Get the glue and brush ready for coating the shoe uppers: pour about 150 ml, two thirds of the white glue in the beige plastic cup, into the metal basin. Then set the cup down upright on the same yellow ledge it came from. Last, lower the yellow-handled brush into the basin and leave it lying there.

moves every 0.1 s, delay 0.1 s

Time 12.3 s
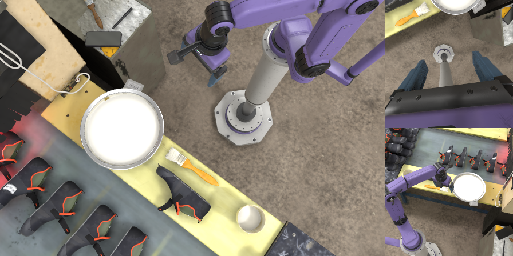C576 R499683334484599500436490576094e574625346

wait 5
Re499499504
hold
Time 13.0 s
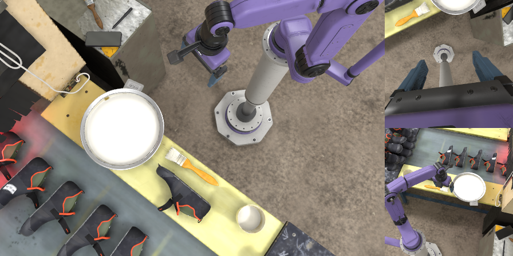C576 R499683334484599500436490576094e574625346

hold
Re498501507
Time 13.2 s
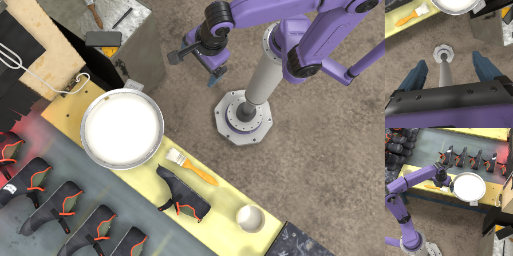C576 R499683334484599500436490576094e574624347

hold
R500500501e498502508
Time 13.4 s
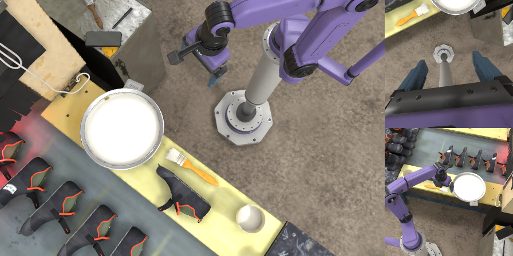C576 R499683334484599500436490576094e574625348

Re498502509
hold
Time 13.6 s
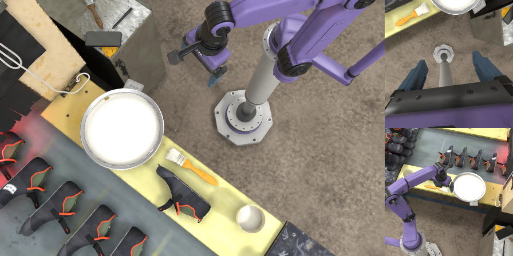C576 R499683334484599500436490576094e574625350

Re498502508
Re497502512
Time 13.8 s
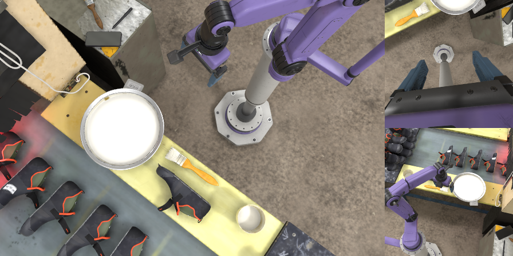C576 R499683334484599500436490576094e573625351

R500501496501497501500
R502504487503490503500
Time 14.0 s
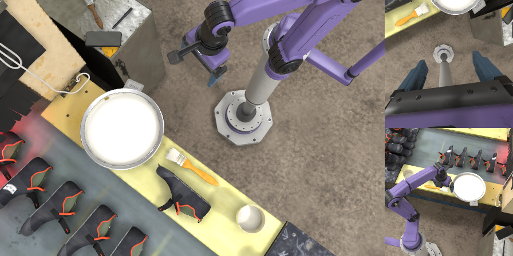C576 R499683334484599500436489576094e573626354

R504507477505483505500
R505509470507478506500
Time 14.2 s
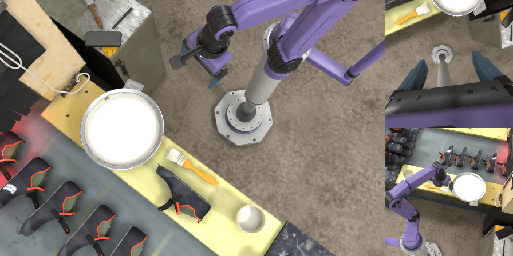C576 R499684331482598501431487571094e573626354

R506511466508476507500
R508512465509474507500
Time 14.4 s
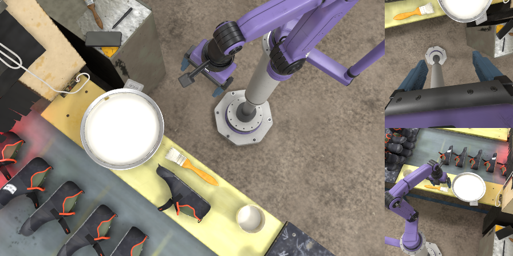C576 R500686325477597503421480557094e573625354

R509513464509474506500
R509515464509474506500
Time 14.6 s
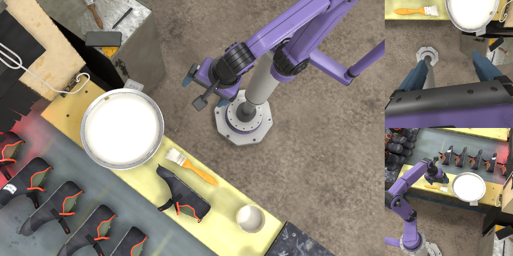C576 R502688317471596505412471539094e573625353

R510516465510473507500
R512516465510473506500
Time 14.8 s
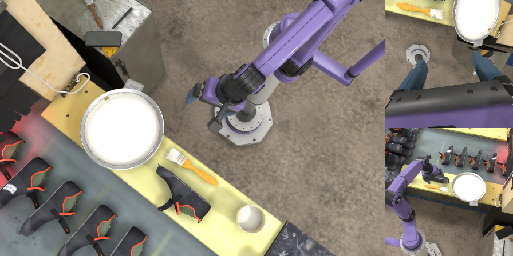C576 R504692309466594506408465518094e572625351

R513517465510474506500
R514518466510474506500
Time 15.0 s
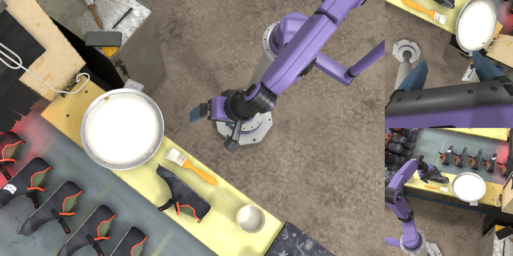C576 R507695301460591506408460496094e571624348

R516519467510473506500
R517521467510473506500
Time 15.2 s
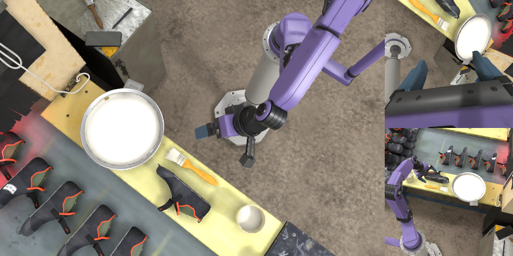C576 R510700294454589505414457474094e570625344

R518522468510474506500
R518522469510474507500
